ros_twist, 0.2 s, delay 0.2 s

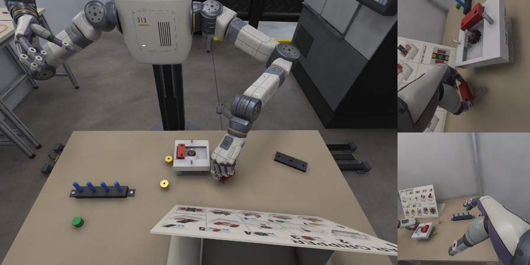R 426 -239 318, 26 74 -62, 96 -27 8, 96, tips 15 -12 123, 24 105 124, 6 106 125, -10 40 67, -22 39 60. L 635 255 27, 27 21 -94, -61 79 0, 30, tips 15 -15 124, 15 -78 125, 6 -43 72, -10 -41 64, -22 -40 58. Camera 980 152 607, -67 2 -74, 2 100 1

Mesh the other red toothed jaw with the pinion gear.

right_twist: {linear: {x: 0.000, y: 0.000, z: 0.000}, angular: {x: 0.00, y: 0.00, z: 0.00}}
right_gripper: {position: 0.096}
right_thumb: {thumb_x: 0.000, thumb_y: 0.000, thumb_z: 0.000}
right_index: {index_x: 0.000, index_y: 0.000, index_z: 0.000}
right_middle: {middle_x: 0.000, middle_y: 0.000, middle_z: 0.000}
right_ring: {ring_x: 0.000, ring_y: 0.000, ring_z: 0.000}
right_little: {little_x: 0.000, little_y: 0.000, little_z: 0.000}
left_twist: {linear: {x: 0.000, y: 0.000, z: 0.060}, angular: {x: 0.00, y: 0.00, z: 0.00}}
left_gripper: {position: 0.014}
left_thumb: {thumb_x: 0.000, thumb_y: -0.007, thumb_z: -0.002}
left_index: {index_x: 0.000, index_y: 0.005, index_z: -0.003}
left_middle: {middle_x: 0.000, middle_y: 0.000, middle_z: -0.005}
left_ring: {ring_x: 0.000, ring_y: 0.000, ring_z: -0.007}
left_little: {little_x: -0.001, little_y: -0.003, little_z: -0.006}
